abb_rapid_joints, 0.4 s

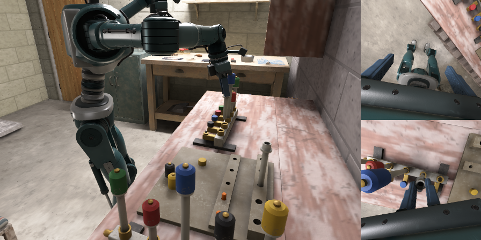R joints 96 64 -98 111 -101 78 -122, 474 -303 193, 25 -4 -97, -16 -99 0, 19. L joints 121 28 -82 115 -56 98 -88, 301 59 389, 0 0 -100, 0 -100 0, 110. Torso joints 484. Base. Camera 96 -1094 458, 23 89 -40, 97 -25 0
T_ROB_R: MoveAbsJ [95.9,64.4,-98.0,111.4,-101.1,78.4,-122.0], vmax, fine, tool0;
T_ROB_R: g_MoveTo 19.5;
T_ROB_L: MoveAbsJ [120.5,27.7,-81.7,114.8,-55.7,97.8,-88.4], vmax, fine, tool0;
T_ROB_L: g_MoveTo 110.0;
Set_torso [483.6];
Set_base [0.0,0.0,0.0];

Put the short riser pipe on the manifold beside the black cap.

T_ROB_R: MoveAbsJ [93.2,64.4,-99.0,110.9,-103.5,75.5,-121.7], vmax, fine, tool0;
T_ROB_R: g_MoveTo 0.0;
T_ROB_L: MoveAbsJ [120.5,27.7,-81.7,114.9,-55.7,97.7,-88.3], vmax, fine, tool0;
Set_base [0.1,0.0,0.0];
